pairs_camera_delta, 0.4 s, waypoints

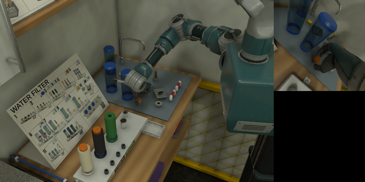R 8 36 1392, 3 75 66, 21 -65 73, 36, tips 15 20 125, 24 71 126, 6 71 125, -10 41 66, -21 40 59. Base. Camera 962, -2 -77 -64

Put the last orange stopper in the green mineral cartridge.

position x=+0 y=+3 z=+3 rotation rx=+0.0 ry=-0.1 rz=+0.0 grip=-15 thumb thumb_x=+0 thumb_y=+8 thumb_z=+0 index index_x=+0 index_y=-9 index_z=+0 middle middle_x=+0 middle_y=-8 middle_z=+0 ring ring_x=+0 ring_y=+0 ring_z=+0 little little_x=+0 little_y=+0 little_z=+0
